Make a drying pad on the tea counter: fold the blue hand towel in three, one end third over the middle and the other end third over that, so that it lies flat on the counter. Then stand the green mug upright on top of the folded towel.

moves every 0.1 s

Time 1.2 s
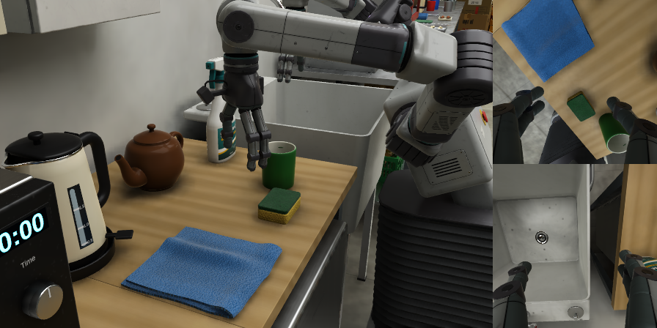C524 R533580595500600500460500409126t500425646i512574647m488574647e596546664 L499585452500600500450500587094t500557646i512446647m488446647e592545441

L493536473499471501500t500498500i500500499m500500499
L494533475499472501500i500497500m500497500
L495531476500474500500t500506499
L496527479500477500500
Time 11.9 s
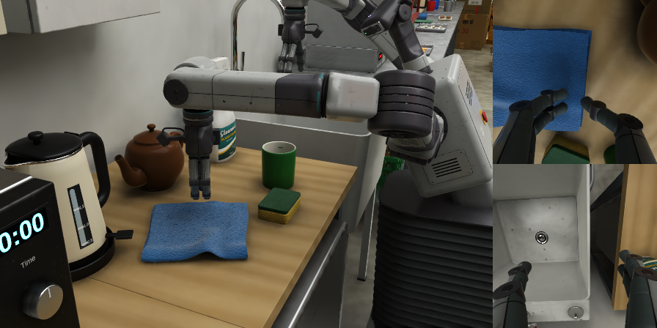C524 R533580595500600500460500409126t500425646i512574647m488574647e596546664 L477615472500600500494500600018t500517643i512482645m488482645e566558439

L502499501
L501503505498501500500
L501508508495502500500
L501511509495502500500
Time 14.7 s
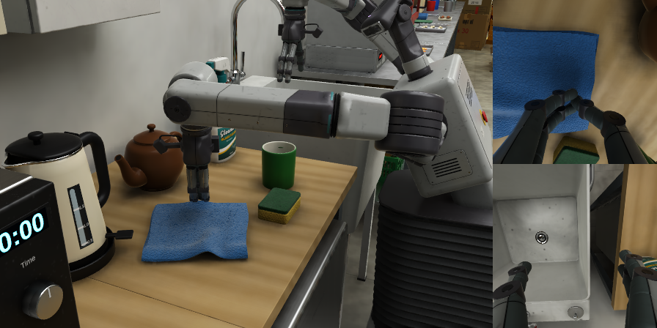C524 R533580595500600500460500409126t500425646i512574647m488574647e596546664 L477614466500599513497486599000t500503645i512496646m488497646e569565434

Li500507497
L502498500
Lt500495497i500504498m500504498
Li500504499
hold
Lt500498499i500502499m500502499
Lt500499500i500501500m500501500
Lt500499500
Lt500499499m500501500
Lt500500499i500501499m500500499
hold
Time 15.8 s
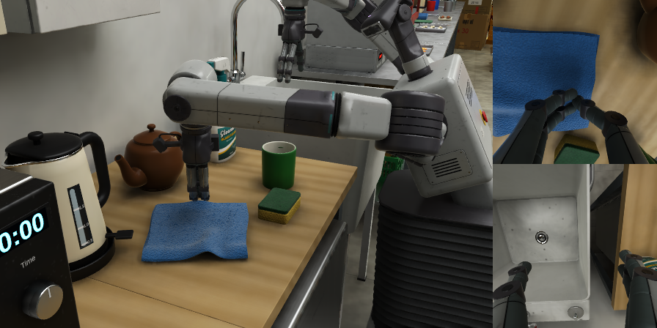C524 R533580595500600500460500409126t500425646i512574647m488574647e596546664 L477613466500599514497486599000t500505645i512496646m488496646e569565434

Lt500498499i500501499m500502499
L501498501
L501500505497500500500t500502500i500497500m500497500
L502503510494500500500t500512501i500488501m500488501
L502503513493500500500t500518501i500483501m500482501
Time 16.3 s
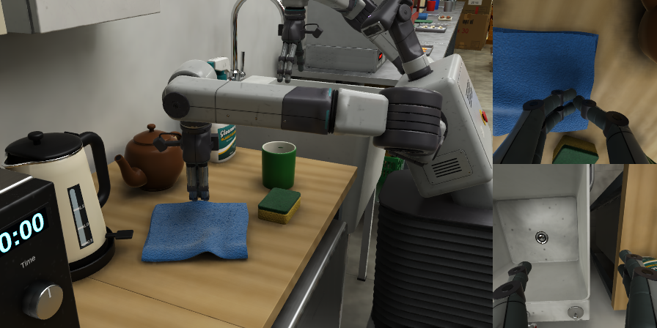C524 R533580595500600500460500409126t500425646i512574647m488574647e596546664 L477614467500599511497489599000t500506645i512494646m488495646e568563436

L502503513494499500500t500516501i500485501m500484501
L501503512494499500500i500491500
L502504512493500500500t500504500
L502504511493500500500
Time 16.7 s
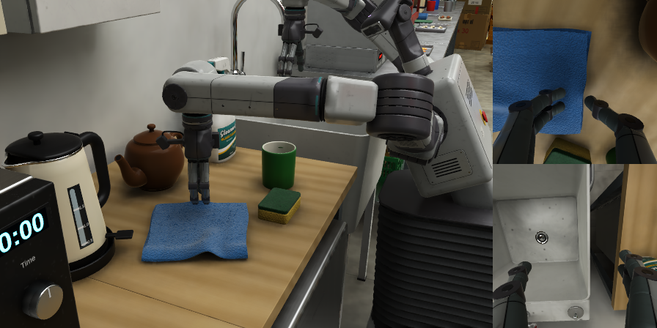C524 R533580595500600500460500409126t500425646i512574647m488574647e596546664 L477616472501600501496499600028t500523646i512478647m488478647e566559439

L501505510495500501500
L501506506497500501500
L502506502
L502507501
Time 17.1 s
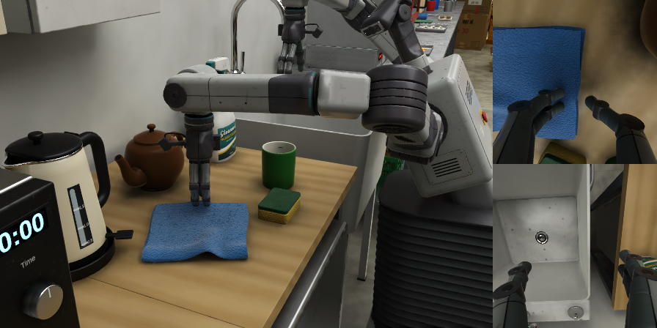C524 R533580595500600500460500409126t500425646i512574647m488574647e596546664 L477620476500600494496506600030t500524646i512477647m488477647e564557441

L502506501500500500500
L502503500
hold
hold
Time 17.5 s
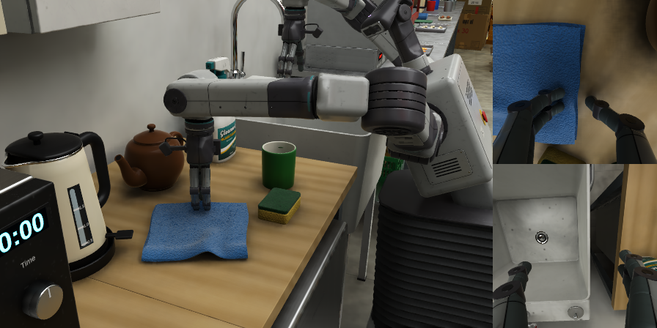C524 R533580595500600500459500409126t500425646i512574647m488574647e596546664 L477622476500600494496506600030t500524646i512477646m488477647e564558441

hold
Li500499500
hold
L501500500
L501501499t500494500i500504500m500505500
L502500498
L502499497t500494500i500504501m500505500
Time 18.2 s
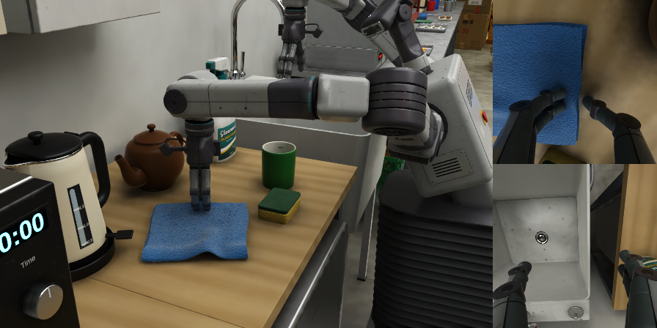C524 R533580595500600500460500409126t500425646i512574647m488574647e596546664 L477622475500600494496506600022t500519646i512480646m488480647e564558440

L502500497t500494500i500504501m500506500
L502500497501500500500t500494500i500505500m500505500
L502499497502500500500t500494500i500505500m500505500
L502499497504500500500t500494500i500505500m500506500
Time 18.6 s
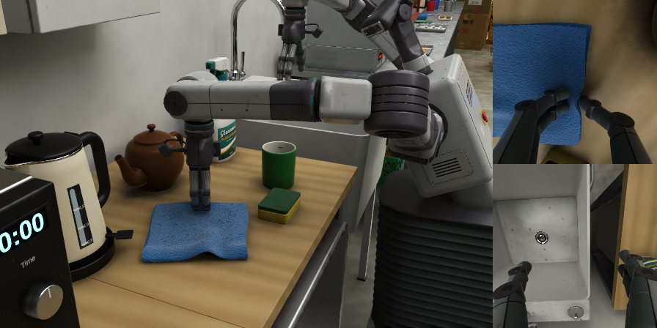C524 R533580595500600500460500409126t500425646i512574647m488574647e596546664 L477622474500600496496504600011t500513646i512485647m488485647e564559440

L502499496506500500500t500494499i500505500
L502499496507500500500t500493499i500506500m500506500
L502500496508500500500t500498499i500506500m500506500
L501500497507500500500i500507499m500506499
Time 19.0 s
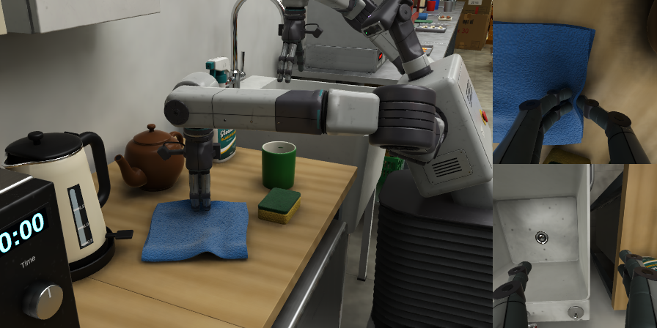C524 R533580595500600500460500409126t500425646i512574647m488574647e596546664 L477622472500600506496494600005t500511646i512489648m488490647e566563436

Li500508499m500507499
Li500508499m500507499
Li500502499
L502499499501500500500t500497499m500507499
L502495496502500500500t500494498i500506498m500504498
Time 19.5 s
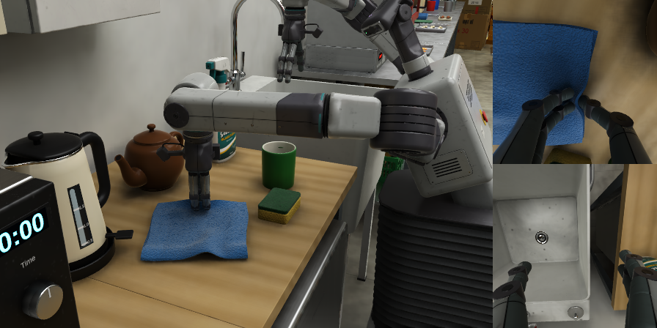C524 R533580595500600500460500409126t500425646i512574647m488574647e596546664 L477621472500600508496492600004t500513647i512491648m488494648e567565435

L502489492502500500500t500490496i500509497m500507496
L502485490503500500500t500487494i500511496m500509495
L503483490503500501500t500488495i500511496
L503485490503500501500t500488495
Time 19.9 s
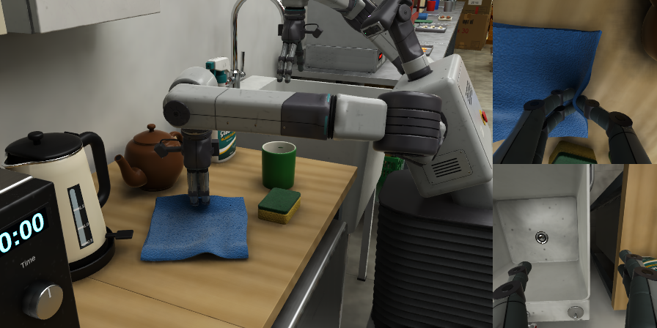C524 R533580595500600500460500409126t500425646i512574647m488574647e596546664 L477617468500599512496488599000t500511646i512493647m488496646e569565434

L502488492
hold
L501497500i500510495
hold
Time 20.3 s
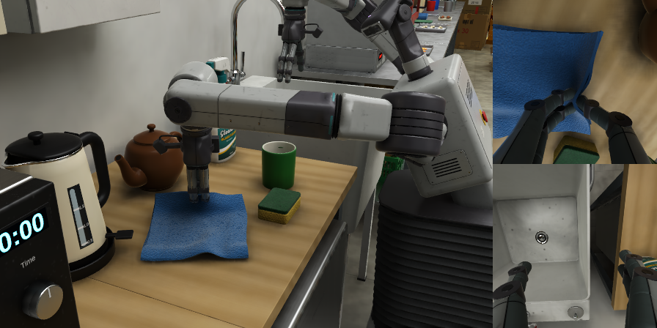C524 R533580595500600500460500409126t500425646i512574647m488574647e596546664 L477614466499599514496486599000t500510646i512494647m488496646e569565434

L502498500500500500500
hold
L502501504
L502506509499500500500
L501510513498500500500
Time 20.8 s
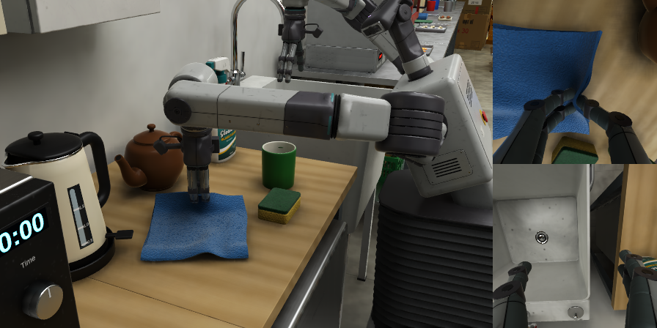C524 R533580595500600500460500409126t500425646i512574647m488574647e596546664 L477615467499599514496486599000t500510646i512493647m488496646e569565434

L501511515497500500500
L502511512e492497505
L502510507
L502506503t500491496i500508496m500505497
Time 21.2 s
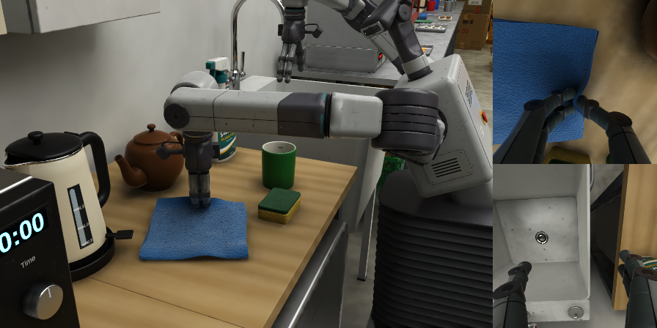C524 R533580595500600500460500409126t500425646i512574647m488574647e596546664 L477621472500599511496489599000t500510646i512493647m488496646e567564435

L502503501t500500498i500498498m500496499
Lt500510500i500488500m500485501
Lt500514500i500484500m500482501
Lt500514501i500484501m500482501
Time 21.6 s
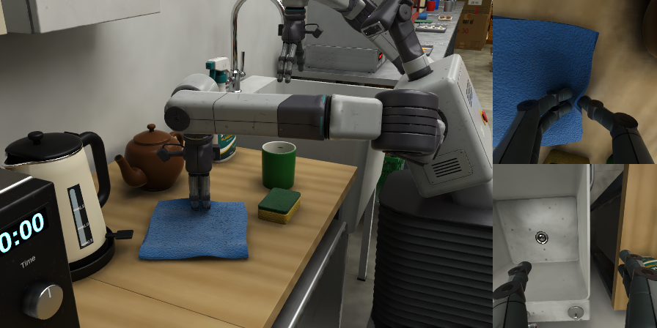C524 R533580595500600500459500409126t500425646i512574647m488574647e596546664 L477622473500599511496489599015t500518645i512486646m488486646e567565435

Lt500507500i500486500m500486500
Lt500502500i500489500m500488500
Li500492501m500491501
L502500500497500500500
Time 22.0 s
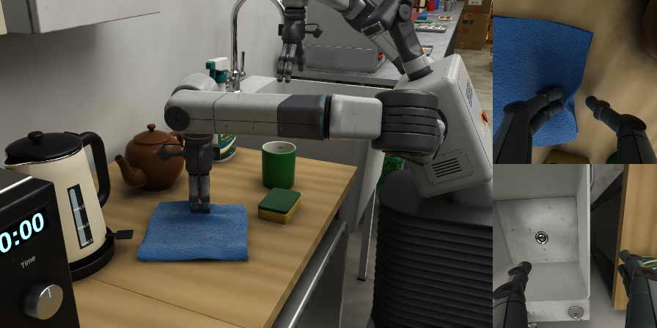C524 R533580595500600500459500409126t500425646i512574647m488574647e596546664 L477622473499599511496489599034t500525645i512474645m488474645e567565435

L502500502494500500500
L502500503492500500500i500498501m500497501
L501500504492500499500i500499501m500499501
L501500504494500499500i500500501m500500501
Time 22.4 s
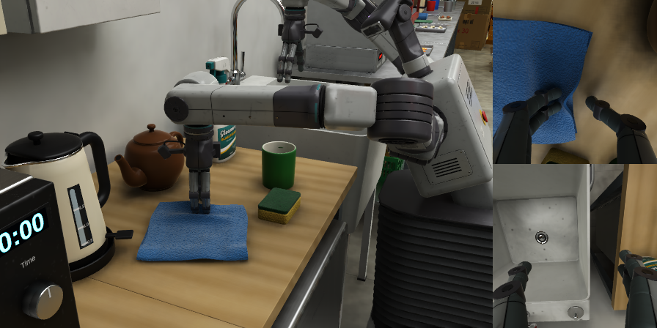C524 R533580595500600500460500409126t500425646i512574647m488574647e596546664 L477622474500600500496500600036t500525645i512472647m488472646e565560438

L502500504496500500500i500501501m500501501
L502499504i500503501m500503501
L502499504i500504500m500504500
L502500504500500500500i500505500m500504500
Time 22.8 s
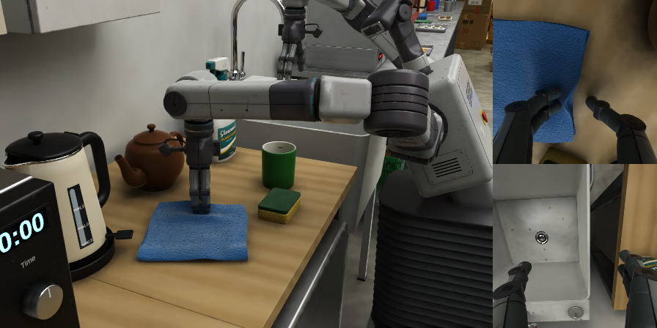C524 R533580595500600500460500409126t500425646i512574647m488574647e596546664 L477622475500600496496504600035t500525645i512473648m488473647e564558440

L501500504i500505499m500504500
L501499503m500504500
Li500504499m500504499
hold
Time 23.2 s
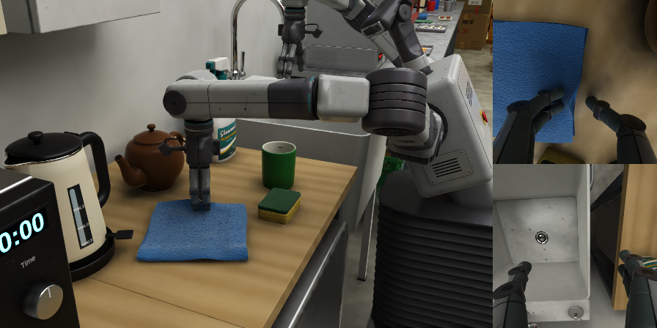C524 R533580595500600500459500409126t500425646i512574647m488574647e596546664 L477622476500600496496504600030t500525645i512478646m488478647e564558440

Lm500503500
Lm500502500
L502497501
L502493501
L502491498501500500500
L503494493503500501500i500500501m500499500
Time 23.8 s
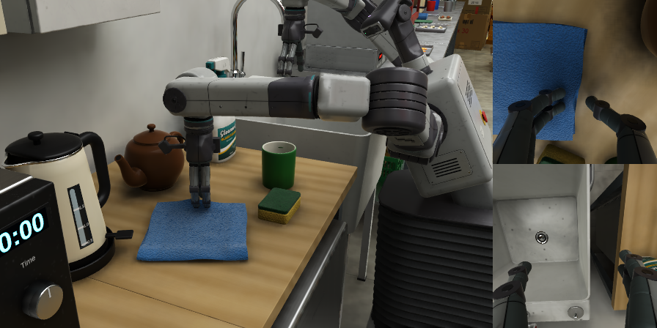C524 R533580595500600500460500409126t500425646i512574647m488574647e596546664 L477620476501600497496503600029t500525645i512478646m488479647e564558440

L503499493503500501500i500499500
L502503497502500500500
L501504499i500499500
L501503500
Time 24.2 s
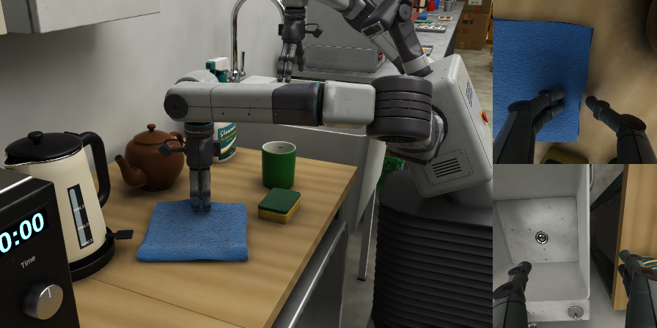C524 R533580595500600500460500409126t500425646i512574647m488574647e596546664 L477621474500600500496500600030t500525645i512478647m488478647e565560438

L502501500m500499500
Li500499500
hold
Li500498500
hold
Lt500495500i500504500m500504500
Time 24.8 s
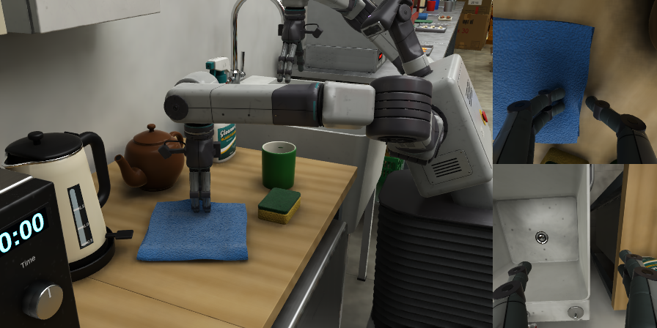C524 R533580595500600500460500409126t500425646i512574647m488574647e596546664 L477622474500600500496500600030t500525645i512478646m488478646e565560438

L502499499
L502499497t500495500m500505500
L502499497t500495500i500504500m500505500
L502499497t500495500i500504500m500504500
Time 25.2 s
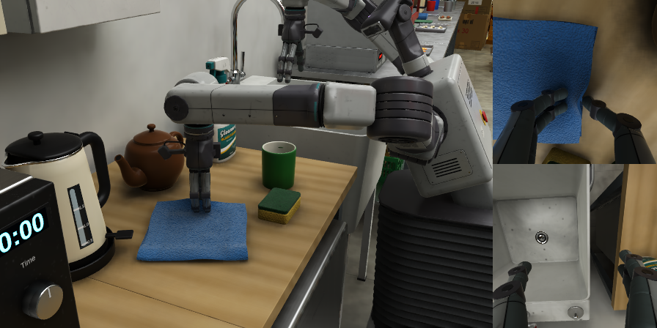C524 R533580595500600500460500409126t500425646i512574647m488574647e596546664 L477622473500600500496500600019t500519645i512482646m488482646e566561438

L502499497501500500500t500495500m500504500
L502500497503500500500t500495500i500504500m500504500
L502500497504500500500t500496500m500504500
L502499496505500500500t500495500i500504500m500504500
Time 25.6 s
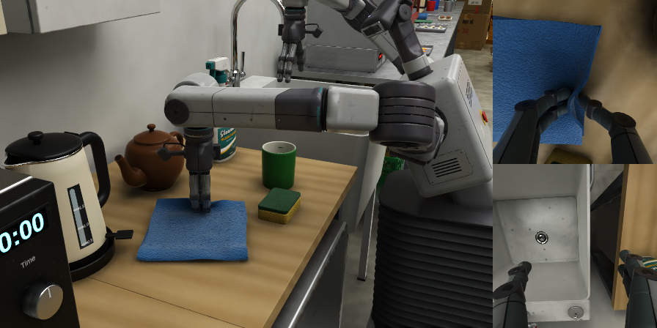C524 R533580595500600500460500409126t500425646i512574647m488574647e596546664 L477622471500600503496497600011t500514646i512486646m488486646e567562437

L502499496505500500500t500495500m500504501
Lt500494499i500504500m500504500
L501499499501500500500t500494499i500504500m500505500
Lt500493499i500504500m500506499
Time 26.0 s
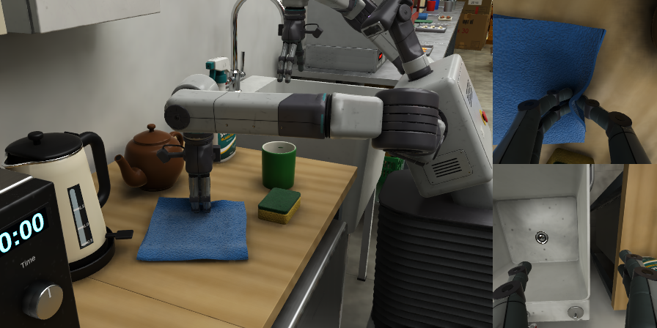C524 R533580595500600500460500409126t500425646i512574647m488574647e596546664 L477622470500600508496492600005t500511646i512489647m488490647e567564435

L502500501t500499499i500505500m500506500
L502497499501500500500i500506500m500506500
L502493495502500500500m500507499
L502488492502500501500i500507499m500507499
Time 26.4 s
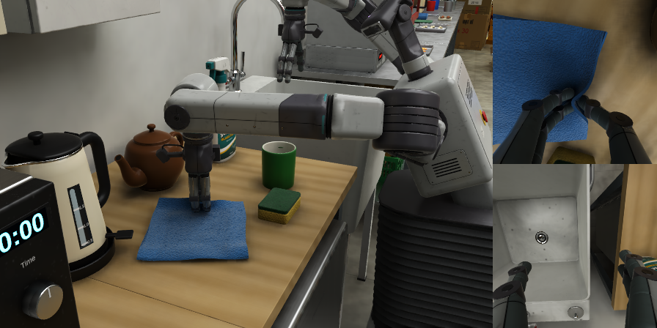C524 R533580595500600500460500409126t500425646i512574647m488574647e596546664 L477621469500600509496491599003t500513646i512492648m488494648e568565435

L502484490503500501500i500507499
L503482490503500500500i500507499
L502484490502500500500t500493497i500505497m500505497
L502487493502500500500t500488495i500508496m500508496
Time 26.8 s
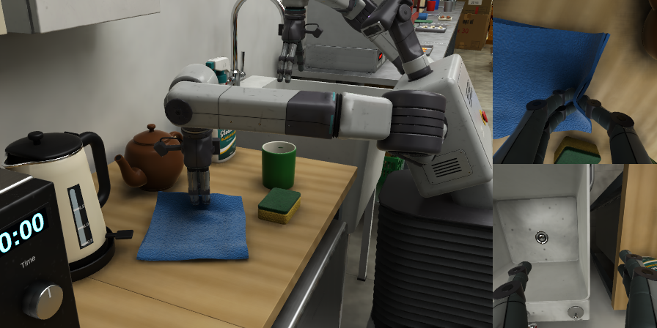C524 R533580595500600500460500409126t500425646i512574647m488574647e596546664 L477615466500599513496487599001t500514647i512495648m488496648e570565434

L502493497t500485494i500510495m500510495
hold
hold
hold
hold
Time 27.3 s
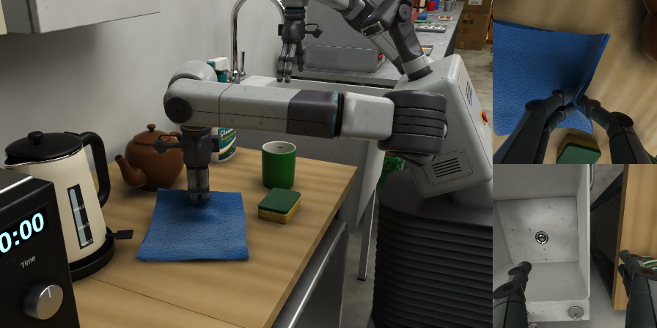C524 R533580595500600500460500409126t500425646i512574647m488574647e596546664 L477613464500599514496486599000t500513646i512495647m488497647e570565434

L502504506
L501510511
L501513513501500500500
L502513513
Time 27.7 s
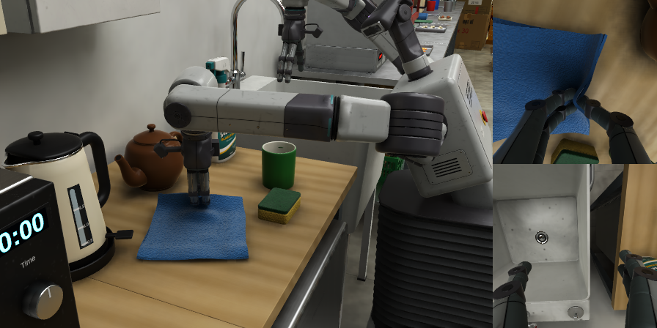C524 R533580595500600500460500409126t500425646i512574647m488574647e596546664 L477617468500599515496485599000t500513646i512495647m488497647e569566434

L502512509
L502509504i500510495
L502504502t500491496i500504497m500504497
L501501502t500500498i500494499m500492499
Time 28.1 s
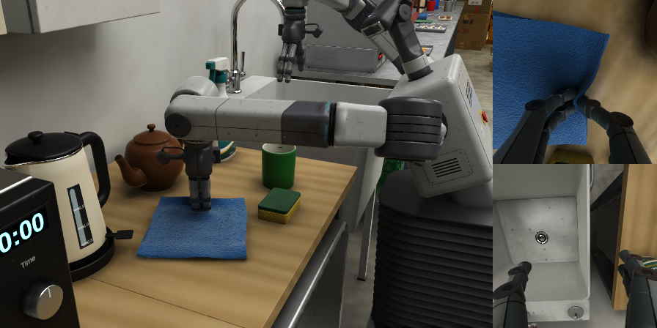C524 R533580595500600500460500409126t500425646i512574647m488574647e596546664 L477621470500599515496485599000t500513646i512494647m488497647e569567434

L501500503t500507499i500487500m500485500
L501499503t500509500i500487500m500484500
L502499503i500487501m500485501
L502499503t500503500i500490501m500487501
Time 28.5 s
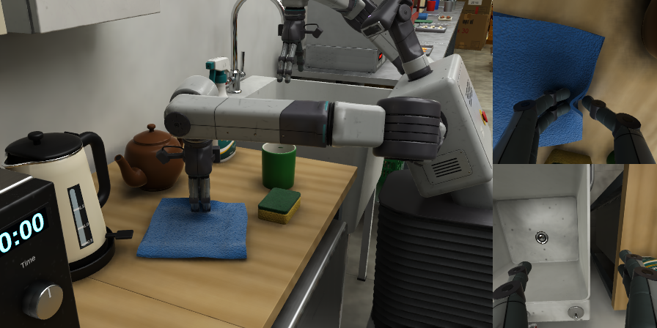C524 R533580595500600500459500409126t500425646i512574647m488574647e596546664 L477622472500599515496485599019t500520646i512484646m488485645e568567434

L502499503i500492501m500489502
L502499503i500494501
hold
hold
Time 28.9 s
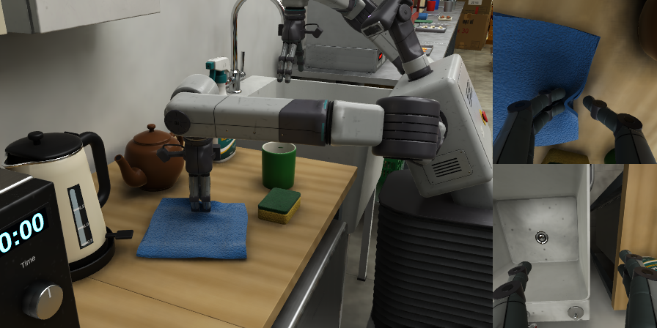C524 R533580595500600500460500409126t500425646i512574647m488574647e596546664 L477621473500599515496485599026t500521645i512478646m488478646e568567434

Li500498501m500496502
hold
L502499499t500503500i500495501m500493502
L502494499
L502488499t500503500m500492501
L506485500499500500500
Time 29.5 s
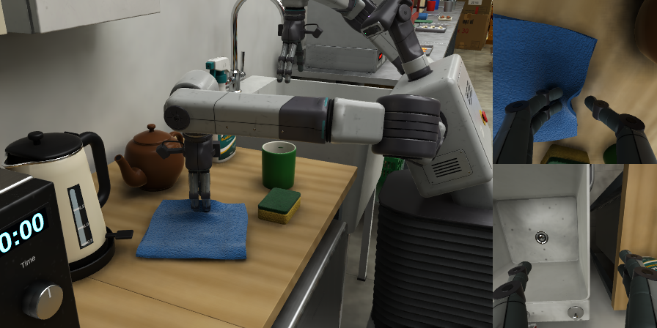C524 R533580595500600500460500409126t500425646i512574647m488574647e596546664 L477619473500599515496485599034t500524645i512474647m488472647e568566434

L511486502497500500500i500502500m500499500
L513490504497500501500m500504499
L511495504497500500500i500503499m500506499
L507498502498500500500
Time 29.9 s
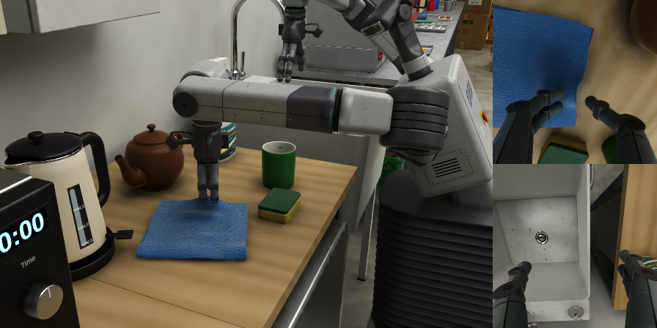C524 R533580595500600500459500409126t500425646i512574647m488574647e596546664 L482616474500599511496489599031t500524645i512476647m488475647e571563434

Li500501500
hold
hold
L502503500
L502509499501500500500
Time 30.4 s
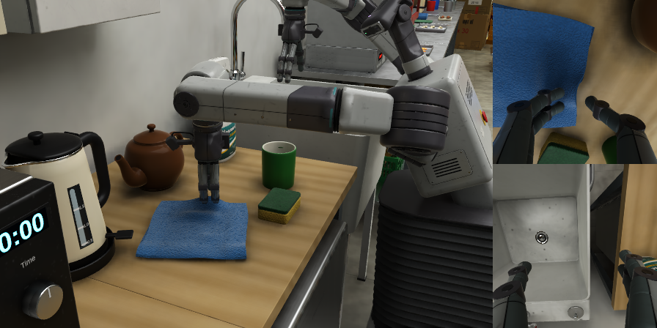C524 R533580595500600500460500409126t500425646i512574647m488574647e596546664 L482617474499599511496489599031t500524645i512477647m488477647e571563434

L503512499
L503510499501501500500
L502505500
hold
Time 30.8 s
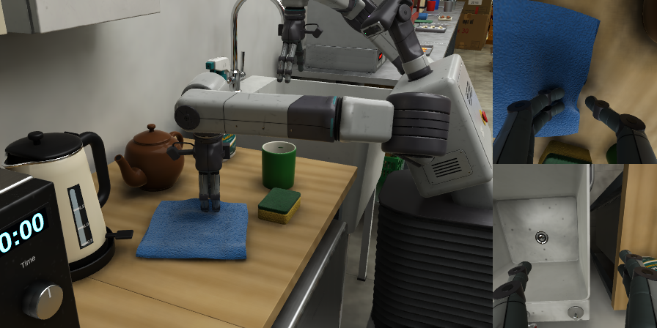C524 R533580595500600500460500409126t500425646i512574647m488574647e596546664 L482621473500599512497488599030t500524645i512477647m488477646e571565433

hold
hold
L502500499499500500500t500497500i500503500m500502500
L502500498498500500500t500495500i500505500m500504500
L502500497498500500500i500505500m500504500
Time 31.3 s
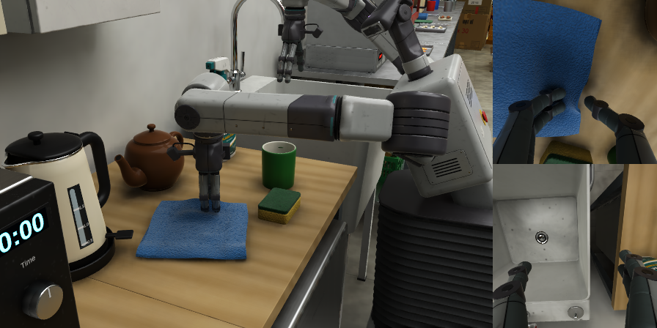C524 R533580595500600500460500409126t500425646i512574647m488574647e596546664 L482621473500599510497490599025t500522645i512480646m488480646e571565433

L502500497t500495500i500505500m500504500
L501499497t500495500i500505500m500504500
L501499497t500495500i500504500m500503501
L502499497502500500500t500495500i500504500m500503501
